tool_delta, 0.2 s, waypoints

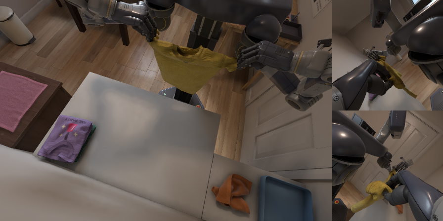R -34 400 485, 45 89 -1, 89 -45 -2, 0, tips 16 41 123, 21 57 125, 4 56 125, -12 52 122, -28 54 109. L 304 400 373, -37 90 25, 74 45 -51, 0, tips 16 -42 122, 21 -56 125, 4 -57 124, -13 -53 122, -28 -54 109. Base. Camera 1615, 7 91 41, 100 -7 0

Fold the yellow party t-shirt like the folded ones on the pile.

R526506512502501497499t500506498i500495498m500498499r500500500l500500500 L528499509499502502500t501494498i500505498m500501499r500500500l500499500 B500500500
